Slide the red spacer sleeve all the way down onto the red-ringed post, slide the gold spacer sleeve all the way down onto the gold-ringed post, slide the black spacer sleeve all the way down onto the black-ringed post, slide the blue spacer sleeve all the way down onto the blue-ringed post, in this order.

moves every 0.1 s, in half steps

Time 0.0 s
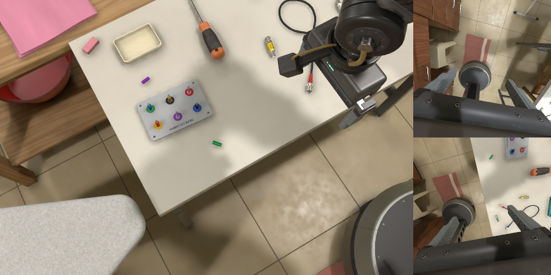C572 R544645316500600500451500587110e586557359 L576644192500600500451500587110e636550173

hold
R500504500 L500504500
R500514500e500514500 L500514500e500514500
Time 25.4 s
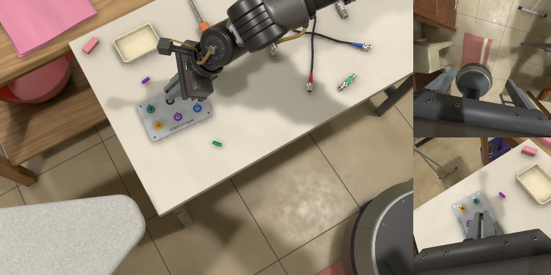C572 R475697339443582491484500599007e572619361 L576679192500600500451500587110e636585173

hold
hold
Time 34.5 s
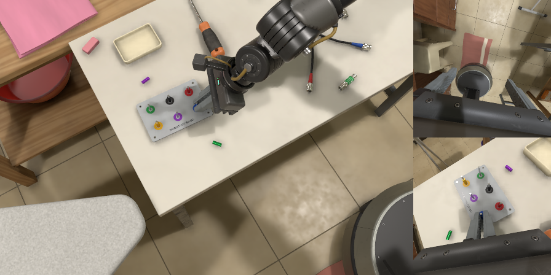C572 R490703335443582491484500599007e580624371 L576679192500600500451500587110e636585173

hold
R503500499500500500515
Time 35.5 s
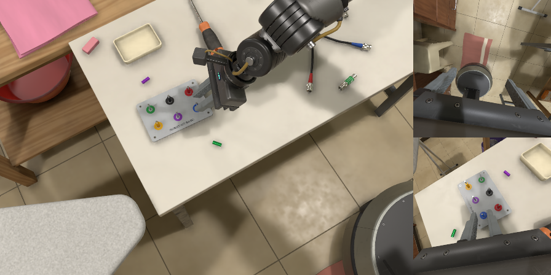C572 R491697335443582491484500599022e581622372 L576679192500600500451500587110e636585173

R522438503
R536428504500500500531
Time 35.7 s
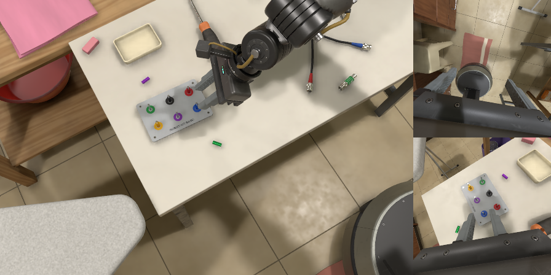C572 R493690335443582490484500599040e583621374 L576679192500600500451500587110e636585173

R546420506e537488527
R543424507
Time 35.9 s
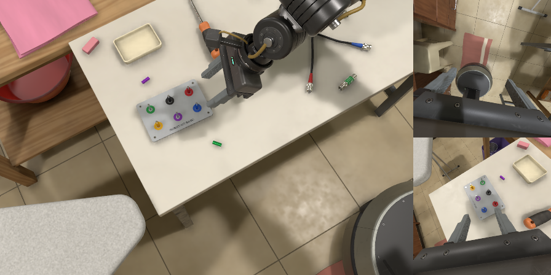C572 R498682336443581490484500599055e587621376 L576679192500600500451500587110e636585173

R537436505
R524460504
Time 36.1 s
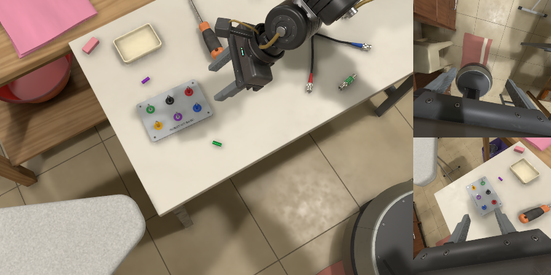C572 R501676336443581490484500599055e590620378 L576679192500600500451500587110e636585173

hold
hold
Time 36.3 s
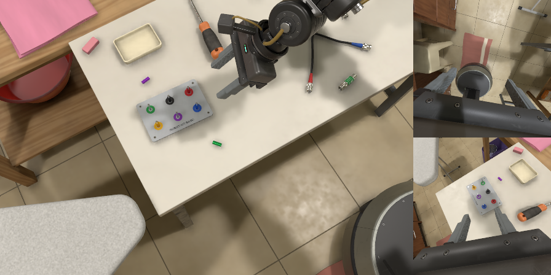C572 R502675337443582491484500599055e591619379 L576679192500600500451500587110e636585173

R500500500
hold
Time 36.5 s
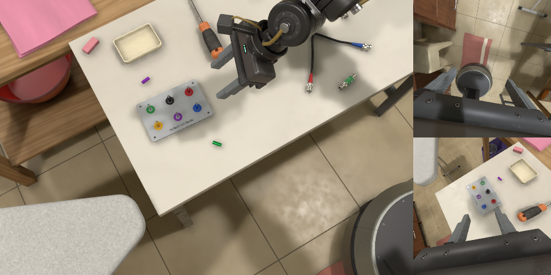C572 R502675337443582491484500599055e591619379 L576679192500600500451500587110e636585173

hold
hold
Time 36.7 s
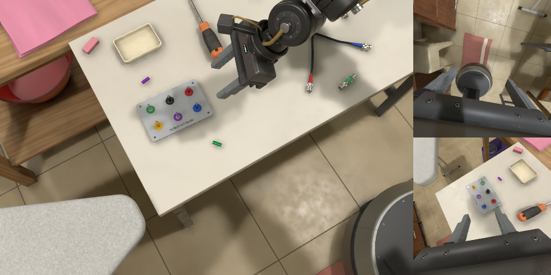C572 R502675337443582491484500599055e591619379 L576679192500600500451500587110e636585173

hold
hold
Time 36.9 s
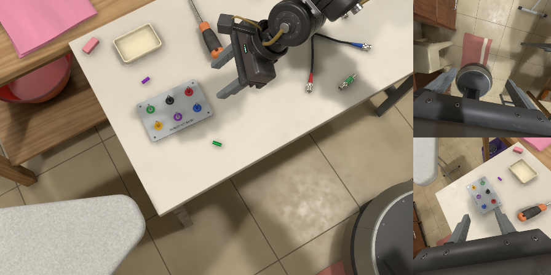C572 R502675337443582491484500599055e591619379 L576679192500600500451500587110e636585173

hold
hold
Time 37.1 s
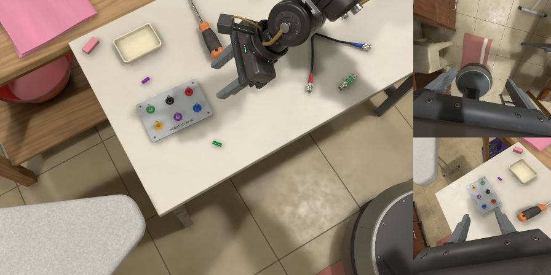C572 R502675337443582491484500599055e591619379 L576679192500600500451500587110e636585173

hold
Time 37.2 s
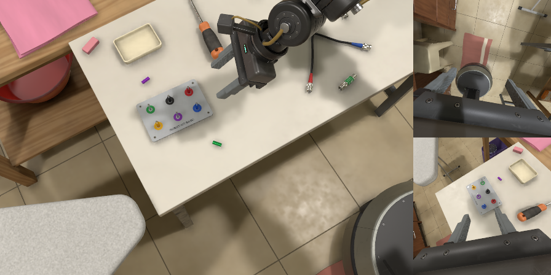C572 R502675337443582491484500599055e591619379 L576679192500600500451500587110e636585173

hold
hold
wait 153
done
